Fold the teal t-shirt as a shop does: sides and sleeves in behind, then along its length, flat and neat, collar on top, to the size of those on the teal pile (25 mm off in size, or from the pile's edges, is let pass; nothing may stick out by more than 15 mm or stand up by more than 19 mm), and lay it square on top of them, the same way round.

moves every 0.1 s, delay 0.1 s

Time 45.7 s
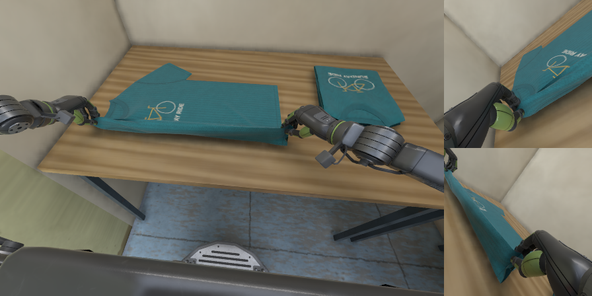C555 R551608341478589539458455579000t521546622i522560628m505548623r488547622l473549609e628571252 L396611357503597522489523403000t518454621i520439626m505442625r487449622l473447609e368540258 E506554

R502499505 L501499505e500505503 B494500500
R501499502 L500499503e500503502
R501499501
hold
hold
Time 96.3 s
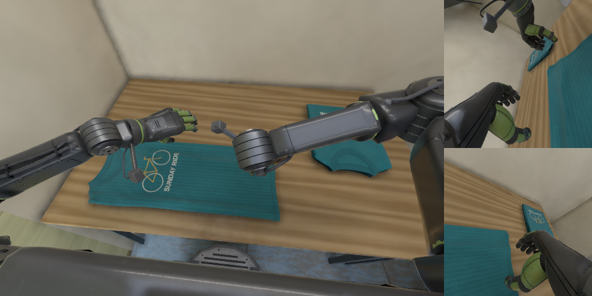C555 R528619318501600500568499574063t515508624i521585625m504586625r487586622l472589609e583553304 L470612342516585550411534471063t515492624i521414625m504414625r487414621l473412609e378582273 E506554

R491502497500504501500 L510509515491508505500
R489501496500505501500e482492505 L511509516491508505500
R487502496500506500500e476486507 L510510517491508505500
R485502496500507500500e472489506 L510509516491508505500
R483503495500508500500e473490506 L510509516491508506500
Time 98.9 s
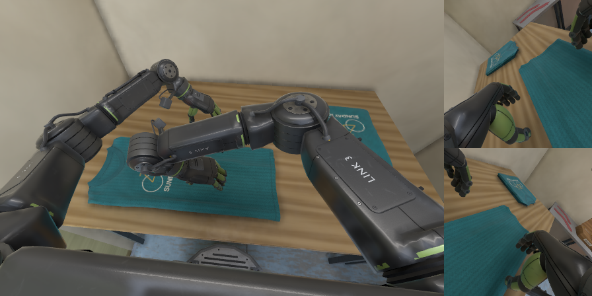C555 R487628310500600500598500518063t515508624i521585625m504586625r487586622l472589609e534564305 L484628366500600500400500504063t515492624i521414625m504414625r487414621l473412609e418583310 E506554

L500499498 B488526481
B482538472
B478546467
B478548466
B479545468
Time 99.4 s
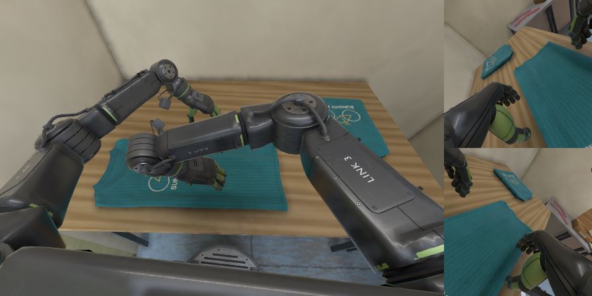C555 R487628310500600500598500518063t515508624i521585625m504586625r487586622l472589609e532564304 L483628366500600500400500504063t515492624i521414625m504414625r487414621l473412609e416583310 E506554

B482537473
B488525480
B495512490
hold
hold
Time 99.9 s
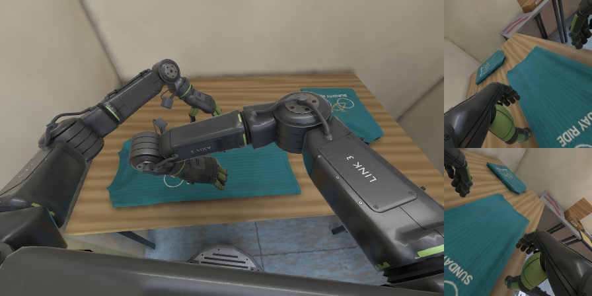C555 R489628311500600500598500518063t515508624i521585625m504586625r487586622l472589609e537564306 L486628367501600500400501504063t515492624i521414625m504414625r487414621l473412609e421583311 E506554

hold
hold
hold
hold
hold
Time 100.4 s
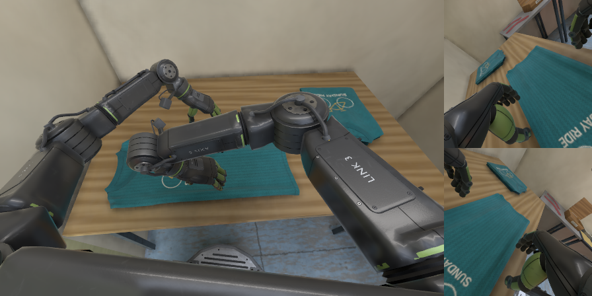C555 R487628310500600500598500518063t515508624i521585625m504586625r487586622l472589609e534564305 L484628366501600500400501504063t515492624i521414625m504414625r487414621l473412609e418583310 E506554

hold
hold
R501503499 L500502499
R500507499 L499506498
R499513499e497514497 L499512498
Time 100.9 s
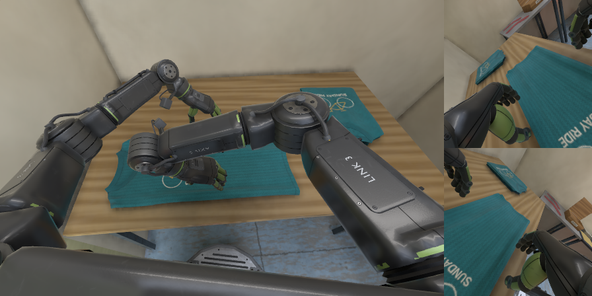C555 R487628310500600500598500518063t515508624i521585625m504586625r487586622l472589609e534564305 L484628367500600500400500504063t515492624i521414625m504414625r487414621l473412609e418583310 E506554

R499517499e498520496 L499516499
R500520499e498521495 L500519499
R500521499e498522494 L499520498
R500521499e498523493 L499520498
R500521499e497521493 L498520498
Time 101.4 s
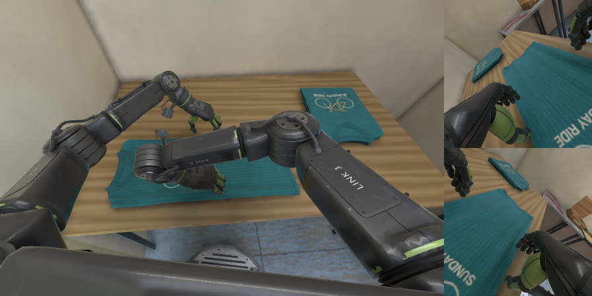C555 R487639310500600500598500518063t515508624i521585625m504586625r487586622l472589609e534574303 L483638366500600500400500504063t515492624i521414625m504414625r487414621l473412609e419587308 E506554

R500519500e497519493 L499518498
R499518500501500500500e497518492 L499516499
R500515500e497513494 L500514498500501500500
R500512499e497511495 L500511498
R500508499500500500500e498510495 L500507499
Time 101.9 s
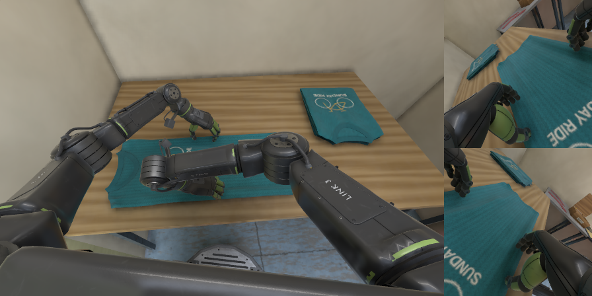C555 R486650311500600500598500518063t515508624i521585625m504586625r487586622l472589609e532585299 L482649366500600499400500505063t515492624i521414625m504414625r487414621l473412609e422591307 E506554

R501504499e499507496 L500504499
R501502499
R501500499
L501499499
hold
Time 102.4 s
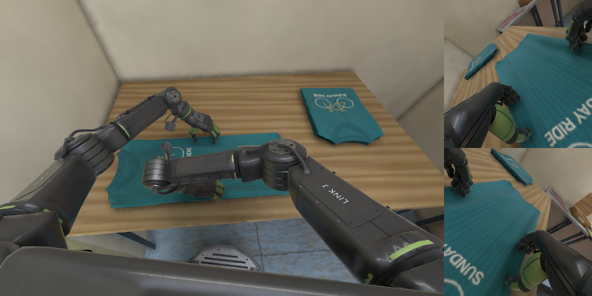C555 R486652311500600500598500518063t515508624i521585625m504586625r487586622l472589609e532587298 L482651366500600500400500505063t515492624i521414625m504414625r487414621l473412609e422592307 E506554

hold
R501500499 L501500499
R501501499 L501501499
R501502499 L501502499
R501502499 L501502498
R501502499 L501503498
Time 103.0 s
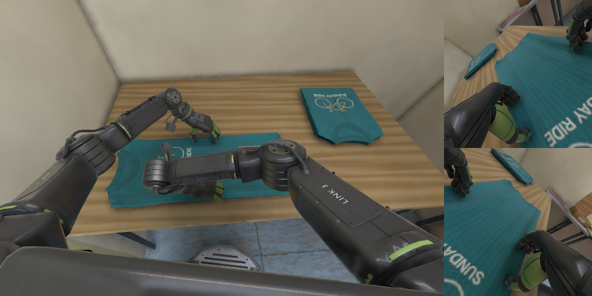C555 R486653311500600500598500518063t515508624i521585625m504586625r487586622l472589609e532587297 L482652366500600500400500505063t515492624i521414625m504414625r487414621l473412609e423592307 E506554

R501502499 L500502499
R500502499 L500502499
R500502499 L501502499
R501502499 L501502498
R501502499 L500502499
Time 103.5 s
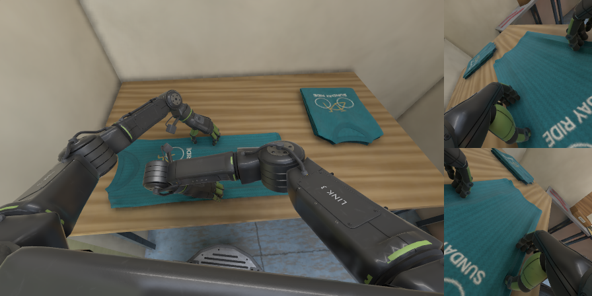C555 R486655311500600500598500518063t515508624i521586625m504586625r487586622l472589609e532588297 L482654366500600500400500505063t515492624i521414625m504414625r487414621l473412609e424593307 E506554

R501502498 L500502499
R501501498t499500500 L501502499
R501501499 L501503499
hold
R501501499m499500501 L500502498500500500500
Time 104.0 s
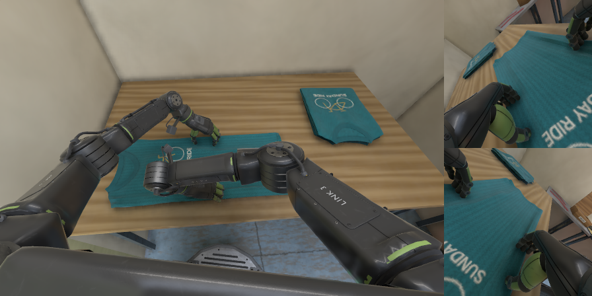C555 R486656311500600501598499518063t515508624i521586625m504586625r487586622l472589609e532588297 L482655367501600500400501505063t515493624i521415625m504415625r487414621l473412609e424593307 E506554

hold
R501501499i500501501
Rt499500501 Lt499500500i500499501
Rm500501500 Lm501499501
hold
Rt500501500i500502500m500499500r500496500l500496500
Rt500509500i500498500m500497500l500495500 Lm500499501
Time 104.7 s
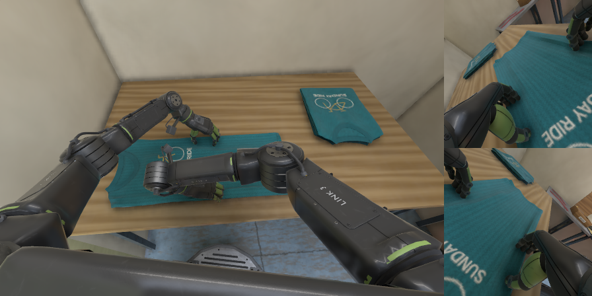C555 R486656311501600501598499518062t515509625i521586626m504586625r487585622l472587610e532588297 L482655367501600500400501505063t515493624i521415626m504414625r487414621l473412609e424593307 E506554

Rt501520497i500491499m500494499l500497499
Rt502533493i499484498m500490498 Lt500494500i500502499m500505500r500505500l500505500
R501502499t504542485i499475495m500484497r500494500l500496498
Rt503533486i499476495m500483498r500489500l500491499 Li500504500m500505500r500505500l500504500
Rt502521491i500480495m501485498r500487500l500488500 L500503498t500495500i500505500m500505500r500505500l500504500
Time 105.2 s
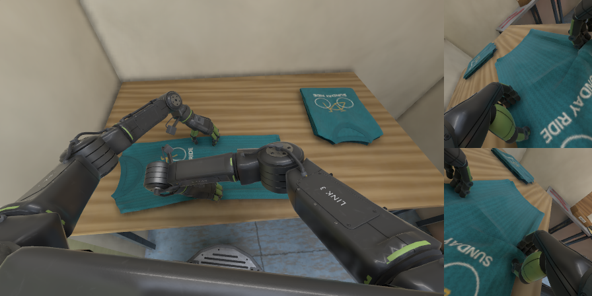C555 R486656311501600500598499518008t518547616i520568623m504571623r487579622l473580609e531588297 L482655367501600500400501505058t515489624i521417625m504417625r487418621l473417609e424593307 E506554

R501501499i500481495m501488498r500489500l500490500 Lt500495500i500505500m500505500r500505500l500504500
R501501499500501500500t501516493i500480494m500489498r500491500l500492500 Li500505500m500505500r500505500l500504500
Rt501517491i499479493m500488497r500493500l500493500 Lt500495500i500505500m500505500r500505500l500504500
R500502499t501518490i499478493 Li500505500m500505500r500505500l500504500
Rt501519489i499477492m501488496r500496500l500496500 Lt500495500i500505500m500505500r500505500l500504500
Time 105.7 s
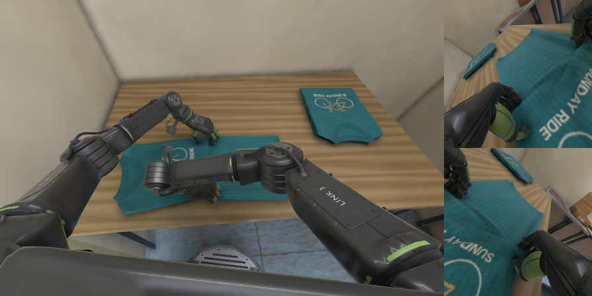C555 R486656311501600501598499518002t518548617i520567625m504564624r487562622l472564609e531588297 L482655367501600500400501505047t515486624i521424625m504424625r487427622l472424609e424593307 E506554

Rt502520489m501488496 Lt501500500i500505500m500505500r500505500l500504500
Ri500476492m500487496l500498500 Lt500501500i500505500m500505500r500505500l500504500
R501502499t502521488i500476491r500498500 L499503499i500505500m500505500r500505500l500505500
Rt502522488i500475491m500487495r500498500l500498500 Li500505500m500505500r500505500l500505500
R500502499t502523487m501487495r500497500l500498500 Li500505500m500505500r500505500l500505500
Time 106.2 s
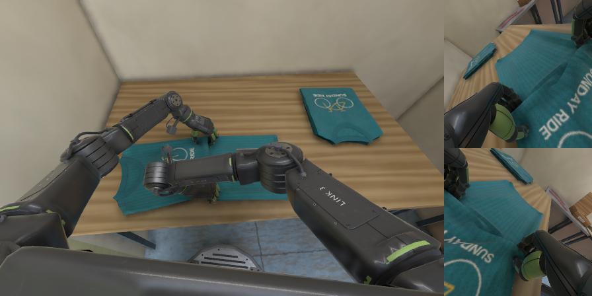C555 R486656311501600501598499518001t519548618i521566625m504562625r487560622l472561609e531588297 L482655367501600500400501505041t515486624i521430625m504430625r487434622l472430609e424593307 E506554

Ri499475490m501486495 Li500505500m500505500r500505500l500505500
Ri497474490l500499500 Li500506500m500505500r500505500l500505500
R500501499t501524486l500499500 Li500506500m500505500r500505500l500506500
Li500506500m500505500r500505500l500506500
R501502499m501486494r501498499l500499500 Li500506500m500505500r500505500l500506500
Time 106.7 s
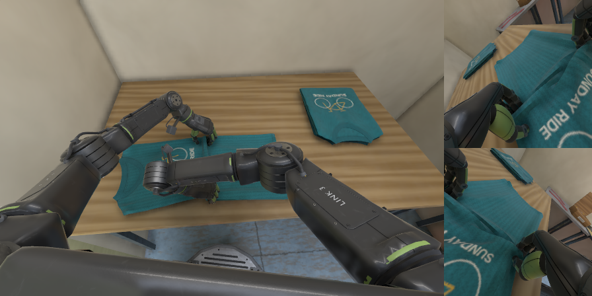C555 R486656311501600501598499518001t519548618i522566626m504562626r487558622l472559609e531588297 L482655367501600500400501505033t515486624i522438626m504438625r487442622l472440609e424593307 E506554

Ri498473490 Li499507499m500505500r500506500l500506500
Li499507499m500505500r500506500l501506500
Rt501525485i499473489m500486494 Li500507500m500505500r500506500l501506500
Ri500473489m500486494r500499500l500499500 Lm500505500r500506499l500506500
Li500507499m500505500
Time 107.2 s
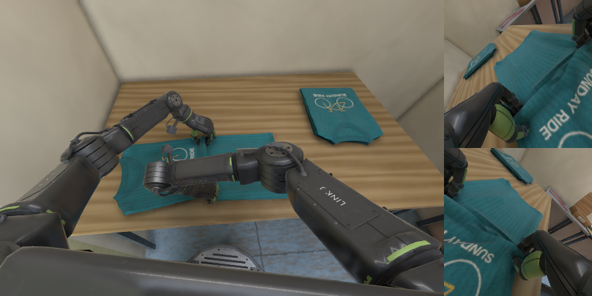C555 R486656311501600501598499518001t520547619i523566626m504561626r488556622l472558609e531588297 L482655367501600500400501505026t515486624i521446626m504445625r487451622l472449610e424593307 E506554

Ri497473489 Li500507498m500505500
Rr500498500 Lm500505500
R500501499t501526485 Lm500505500
Ri500472489 Lt501478497i499507497m500502498
R500502498m501486494l501499500 Lt503461490i498515493m501506496
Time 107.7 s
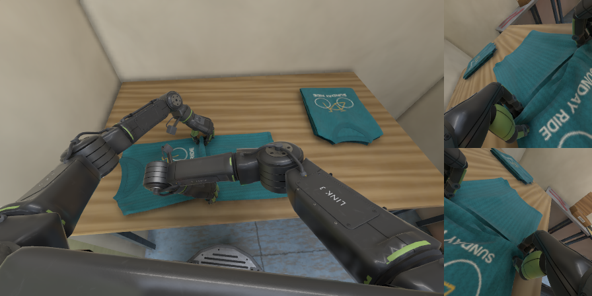C555 R486656311501600501598499518000t519548619i518566626m504560625r488555622l472557609e531588297 L482655367501600500400501505015t515483624i521453624m504453624r487453621l472451610e424593307 E506554

Lt505450480i497521489m501510494
Rt502526484 Lt505458481i497521488m501511495
Lm501512494
Rm500486494 Lt505458479i497522487m501513494
R501502499 Lt505457479
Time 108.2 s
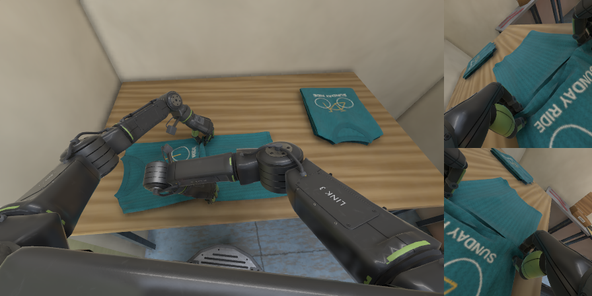C555 R486656311501600501598499518000t519548619i516565626m504559625r488555622l473556609e531588297 L482655367501600500400501505003t515471623i521454624m504453624r487453621l472451610e424593307 E506554

Ri504472489r500499500
Rl500499500
Lt505457478
hold
hold
Rt502527483
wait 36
R501499498 L500500498
R500496498499499500500e501504499 L501497498500499500500
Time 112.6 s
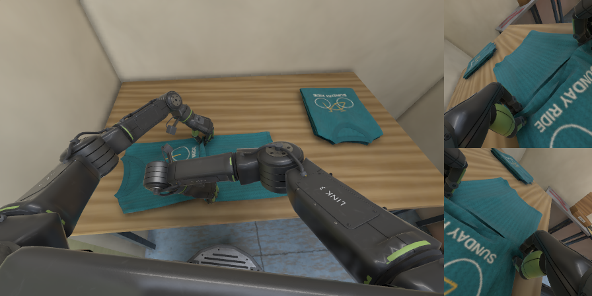C555 R486655311501600501598499518000t519548619i515565626m503558625r488554622l473555609e531588297 L482655367501600500400501505003t516471624i521454624m505453625r487453621l472451610e424593307 E506554

R500492498m502487494e501500501 L501493498
R500487498500499501500i505472489e501493504 L502488498500499500500t505457478
R499482498r500499500e500487506 L503482499500498501500
R499480498500498501500e499482508 L503480499500497501500
R499478498e499479509 L503479498
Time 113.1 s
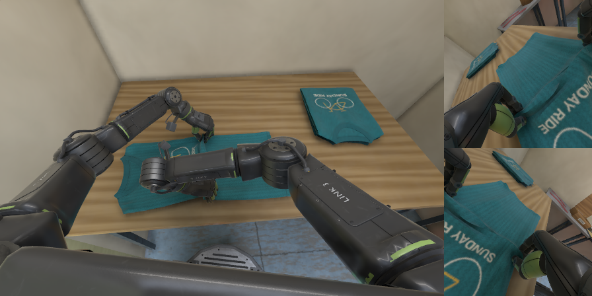C555 R485648310500600500598500521000t520548620i515564626m503557625r488553622l473555609e532583299 L483648366500600500400500501003t516470624i521453625m505453626r487453621l472451610e421591307 E506554

R499477499500498500500e499478508 L502478498500498500500
R500477499e499479507 L502476499
R500477499t501528483e499479506 L501476500
R501477498e499480505 L501477499500500501500
R501477498i505472489m501487494l500499500e500478505 L502477499
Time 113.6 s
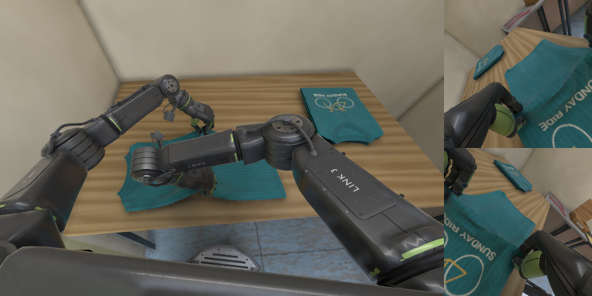C555 R485637310500600500597500523000t520548620i515565626m503557625r488553622l473555609e532574303 L483637366500600500400500500003t516470624i521453625m505453626r487453621l472451610e418588307 E506554

R501477499e498479504 L502477499
R500477499499501500500e499480503 L501477499
R500477499t501528482i504471488r500499500e500478503 L501476499
R501477499e500477503 L501477499
R501477498e499480501 L501477499500501500500
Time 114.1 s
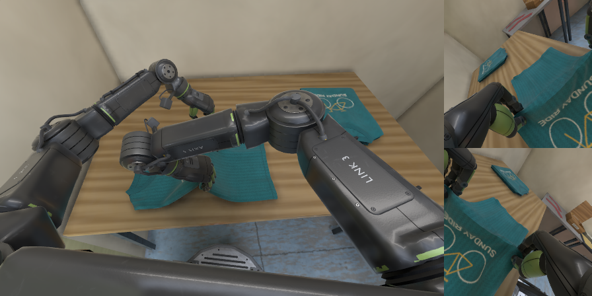C555 R484623310500600499598500522000t523548620i521565626m503556625r488552622l473554609e532559305 L484624366500600500400500500003t516470624i521453625m505453626r487453621l472451610e416582309 E506554

R501476498m502488494e500479501 L501476499
R501477499e499479500 L501475500e501496502
R501478499e500482500 L501479498e501493504
R501476499e500480499 L502474499e500484505
R501480499t497529482e500482499 L501479499e501489504
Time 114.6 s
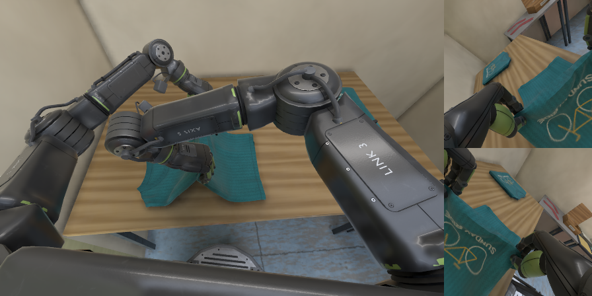C555 R484612310500600499598500522000t524548620i522565626m504555625r488552622l473554609e532548305 L484612366500600500400500501003t516470624i521453625m505453626r487453621l472451610e416576311 E506554

R501485499e500487499 L501484499
R501489499l500499500e500491499 L501489499
R501494499i497470488 L501493499
hold
Rr500499500
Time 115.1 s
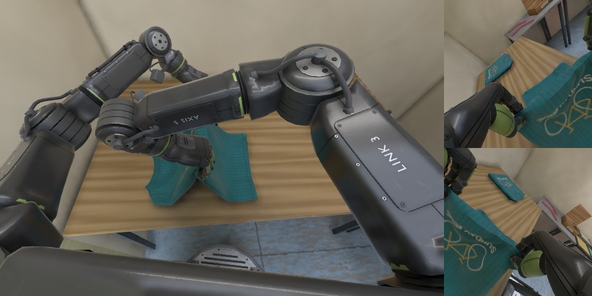C555 R484607310500600499598500522000t524548620i522565627m504555625r488552622l473553609e532544305 L484607366500600500400500501003t516470624i521453625m505453626r487453621l472451610e416574312 E506554

Rt497530481i497470487m501487493
hold
hold
hold
L501500498
hold
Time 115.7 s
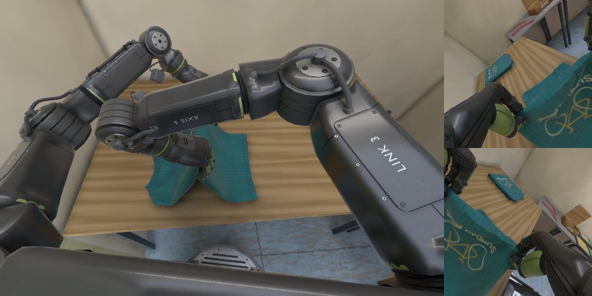C555 R484607310500600499598500522000t525548620i523565627m506555625r488551622l473553609e532544305 L484607366500600500400500501003t516470624i521453625m505453626r487453621l472451610e416574312 E506554

hold
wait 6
R501496498 L500495499
R501492498 L500492499
R502489498e501491499 L501489500
R502486498e500486498 L501486500500499500500
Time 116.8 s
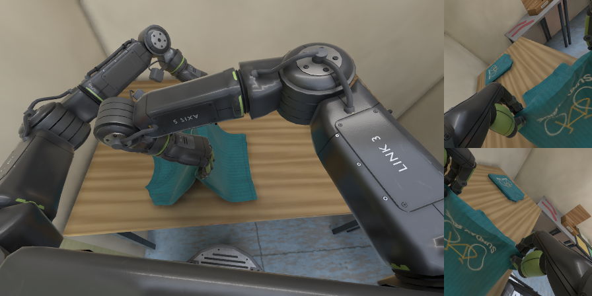C555 R484605310500600499598500522000t525548620i523565627m506555625r488551622l473553609e532542305 L483605366500600500400500501003t516470624i521453625m505453626r487453621l472451610e416573312 E506554

R502482498501499500500e501482497 L500481500
R503478498e502482497 L500477500500499501500
R504477497500499500500e502480496 L500476499500498501500
R504477498500498500500e503479495 L500476499
R504477498e503480495 L499476499500498500500
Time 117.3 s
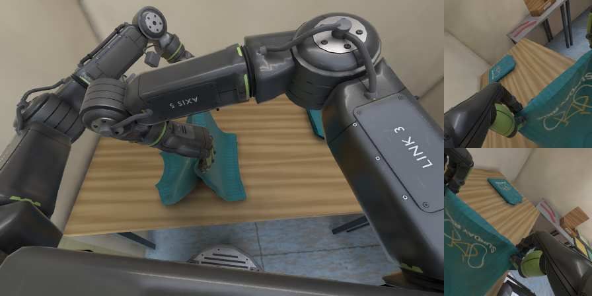C555 R485595310500600500597500524000t525548620i523565627m506555625r488551622l473553609e533531302 L483595367500600500400500498003t515470624i521453625m505453626r487453621l472451610e416568314 E506554

R504476498500499500500e504481495 L499475500
R504476498500498500500e504481494 L499476500500498500500
R505477499500497500500e504480493 L499476499500497500500
R506476499501496500500e506480493 L499475498500496501500
R506474499501496500500e507481493 L499474498500496501500
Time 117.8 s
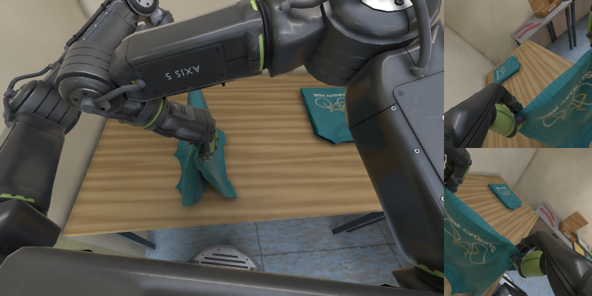C555 R487582309500600500596500528000t525548620i523565627m506555625r488551622l473553609e536520299 L482582367500600500400500494003t515470624i521453625m505453626r487453621l472451610e416561315 E506554

R506475498500496500500e507481492 L499475498500496500500
R507476499500496500500e508482492 L499475499500496500500
R508478499500496500500e509483492 L498477499501496500500
R509479500500496500500e510484492 L498479498501495500500
R511481500500493500500e512483491 L498481498500492500500
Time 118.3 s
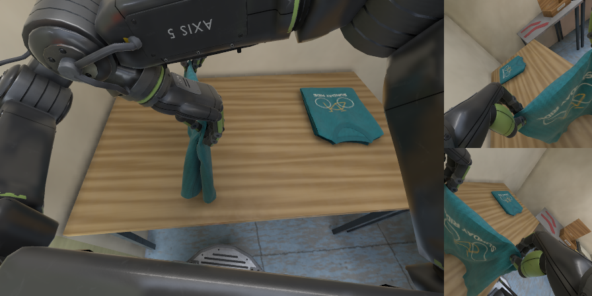C555 R490570310500600500593500535000t525548620i523565627m507555625r488551622l473553609e541510294 L481570367500600500401500486003t515470624i521453624m505452626r487453621l472451610e416555315 E506554

R513483501500490500500e516481490 L497483498500490501500
R517485502500488500500e521484492 L496484497500488501500
R520485504500487500500e524486491 L495485496500487500500
R522487506500487500500m498488494e526485489 L495486496500487500500
R523488507500487500500e527485487 L495488495501487500500
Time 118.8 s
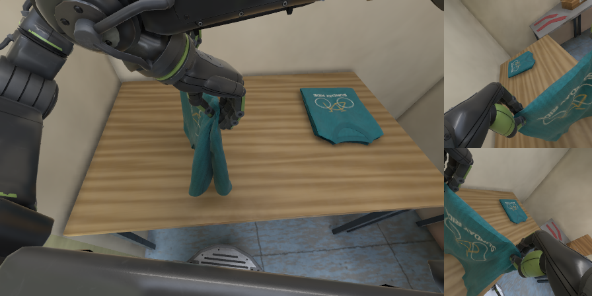C555 R499561312500600500584500554000t526548620i523565627m506555625r488551622l473553609e553500289 L478561366500600500406500466003t515470624i521453624m505452626r487453621l472451610e412551313 E506554

R522491507500487500500e526486487 L497491495501487500500
R522494507501487500500i497470487l500499500e526489487 L498494495500487500500
R521495508501487500500t496530481m502489494r500499500e525492488 L500495495500487500500
R521496509500487500500i498469487e527498492 L501496494500487501500
R521497510500487500500 L501497493500487501500
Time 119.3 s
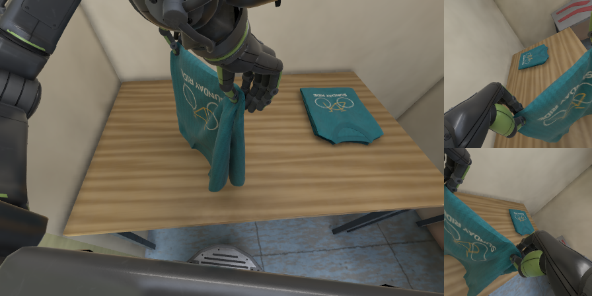C555 R510558317500600501568500573000t525548620i521565627m504553625r488551622l472552609e568495282 L476558364500600500417500444003t514470623i521453624m505452626r487453621l472451610e408550311 E506554

R521497510500487500500 L502497493500487500500
R521498511500488500500 L502497493500487500500
R520498512500488500500 L501497492500487500500
R520498513501487500500 L501498492501487500500
R519498513501487500500 L501498492501487501500
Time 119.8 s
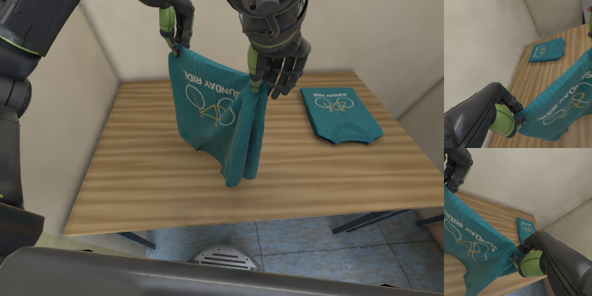C555 R521557323500600500548500588000t525549620i518564627m505552625r488550622l473552609e584500280 L476557361500600500434500425003t513470623i521453624m505452626r487452622l472451610e405549310 E506554

R519498512500488500500 L502498492500488501500
R518498513500488500500 L503498492500488500500
R517499513501489500500 L504499493500489500500
R515499512501490500500 L505499494500490500500
R514499511500490500500 L506499494500490500500
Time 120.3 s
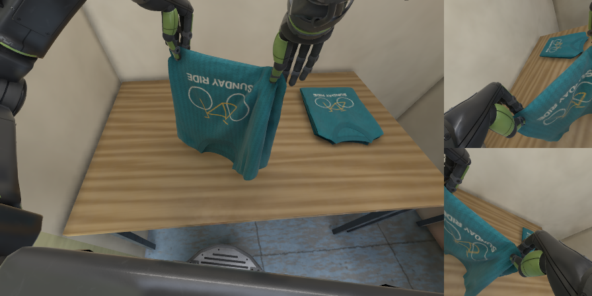C555 R530557331500600501527500596000t525549620i518564627m505552624r488550622l473552609e597507278 L477557357500600500452500412003t513470623i521453624m505452626r487452622l472451610e406547310 E506554

R512499511500491500500 L505498494500491500500e505492502
R511498510500493500500 L505498495500492500500m501514491
R510498508500493500500 L505499495500493501500
R508499507500494500500 L505499496500494501500
R507499507501495500500 L505498496500495500500
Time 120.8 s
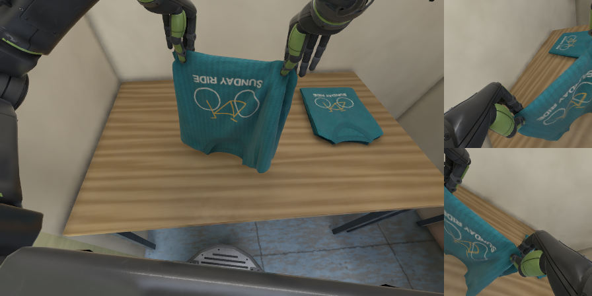C555 R536557337500600500512500599000t526549620i518564627m505552624r488550622l473552609e603512277 L480557355500600500467500406003t513469623i521453625m503451626r487452622l472451610e409544312 E506554

R506499506501496500500 L504499496500495500500t508458479
R505499505500496500500 L503499497500496500500
R503498503500497500500 L502499497500497500500
R502498502500498500500 L501498497500498500500
hold
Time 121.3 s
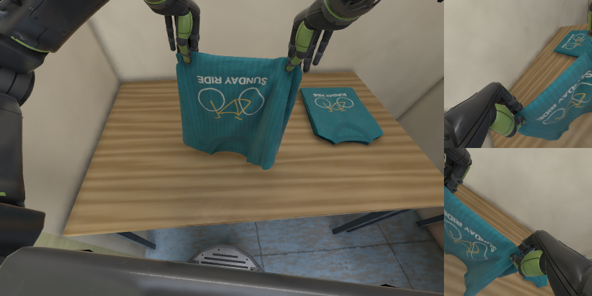C555 R539557340500600500504500600000t526549620i518564627m505552624r488550622l473552609e605515276 L482557354500600500474500403002t513468623i521452625m503451626r487452622l472451610e410543312 E506554

hold
L500499499
hold
hold
hold
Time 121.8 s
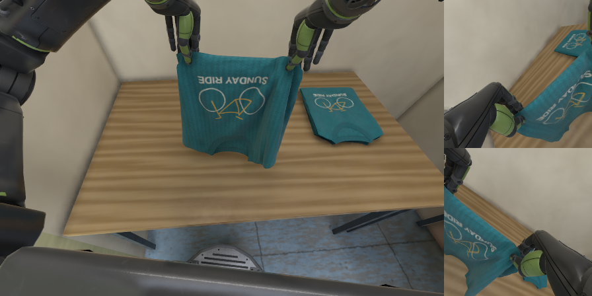C555 R539557340500600500504500600000t526549620i518564627m505552624r488550622l473552609e605515276 L482557354500600500474500403002t513468623i521452625m503451626r487452622l472451610e411543312 E506554

L499499499
R499498498
hold
L499498498
hold
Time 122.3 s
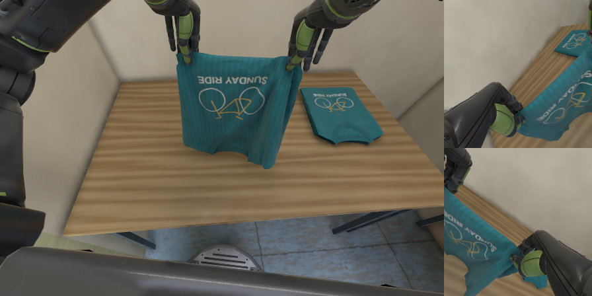C555 R539557340500600500504500600000t526549620i518564627m505552624r488550622l473552609e605514276 L482557354500600500474500403002t513468623i521452625m503451626r487452622l472451610e410543312 E506554

hold
hold
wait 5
B500496501
B500490501
B501483502
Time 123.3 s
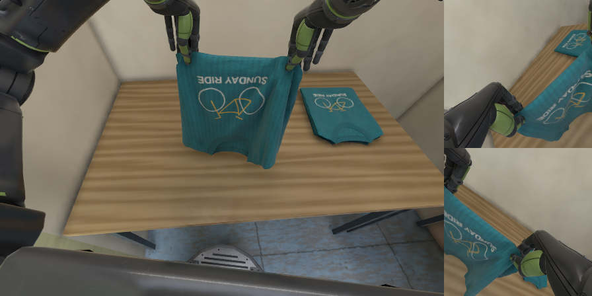C555 R539557340500600500504500600000t526549620i518564627m505552624r488550622l473552609e606514276 L482557354500600500474500403002t513468623i521452625m503451626r487452622l472451610e412543312 E506554

B501477502
B502470503
B502464504
B502459505
B502453505
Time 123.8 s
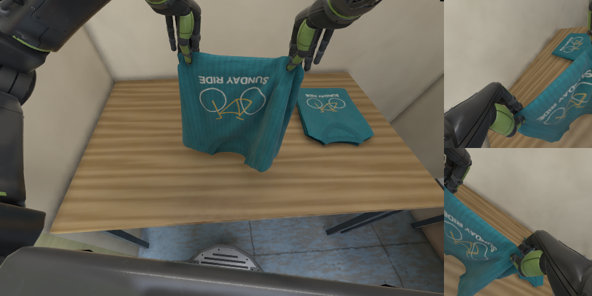C555 R540557340500600500504500600000t526549620i518564627m505552624r488550622l473552609e608515276 L483557354500600500474500403002t513468623i521452625m503451626r487452622l472451610e413543312 E506554

B503449506
R502499498 B503446506
B503442507
B503440507
B503437507
